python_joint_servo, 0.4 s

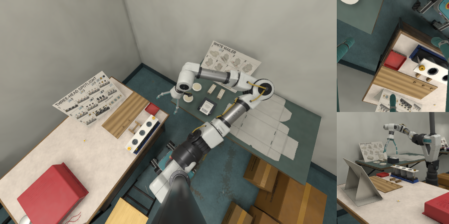R joints 33 111 -12 128 -68 74 115, 386 -318 237, 24 12 -96, -12 99 9, 175, tips 0 -96 200, 83 48 200, -83 48 200. Torso joints 249. Base. Camera 129 -49 986, 26 -25 -93, -70 -71 0
arm.servo_j([0.580, 1.938, -0.201, 2.242, -1.182, 1.300, 2.013])
arm.gripper.move(0.175)
arm.move_thumb(0.000, -0.096, 0.200)
arm.move_index(0.083, 0.048, 0.200)
arm.move_middle(-0.083, 0.048, 0.200)
torso.move(0.249)
base.move(0.000, 0.000, 0.000)

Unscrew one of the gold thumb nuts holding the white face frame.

arm.servo_j([0.713, 1.875, -0.261, 2.286, -1.212, 1.302, 2.012])
